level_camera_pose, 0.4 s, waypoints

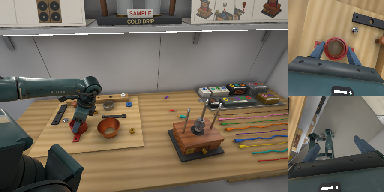R 394 178 -43, 0 100 0, 82 0 -57, 110. L -296 453 427, -47 88 -7, -12 1 99, 68. Base. Head 35 35. Camera 1258, 0 58 82, 100 0 0
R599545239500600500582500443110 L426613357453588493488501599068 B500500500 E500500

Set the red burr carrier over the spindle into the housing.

L426612357453588493488501599058
